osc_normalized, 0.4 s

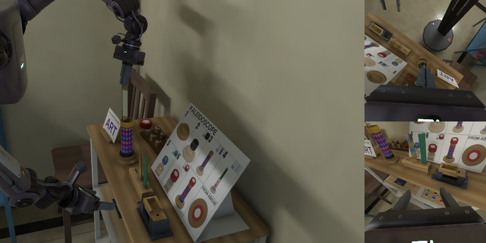R 348 -271 92, 65 50 -57, 60 -80 0, 76. L 457 99 331, -22 -17 -96, -62 78 0, 2. Base. Camera 321 -1209 818, 24 87 -44, 97 -24 6

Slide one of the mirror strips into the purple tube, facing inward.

[0.000, 0.000, 0.000, 0.000, 0.000, 0.000, -0.37, 0.004, -0.001, -0.056, 0.000, 0.000, 0.000, 1.00, 0.000, 0.000, 0.000]
